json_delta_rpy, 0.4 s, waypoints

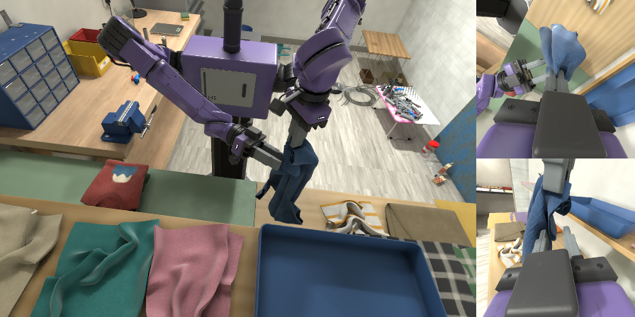R 484 184 1191, 51 86 -3, 82 -47 34, 32. L 483 207 1274, 0 0 -100, 87 50 0, 5. Base. Camera 913 91 1686, -65 -2 -76, -11 99 6

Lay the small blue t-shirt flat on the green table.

{"right": {"position": {"x": 12.0, "y": 19.6, "z": -2.4}, "rotation": {"roll": -0.1, "pitch": 0.0, "yaw": 0.0}}, "left": {"position": {"x": 0.0, "y": -0.3, "z": -0.1}, "rotation": {"roll": 0.0, "pitch": 0.0, "yaw": 0.1}}}
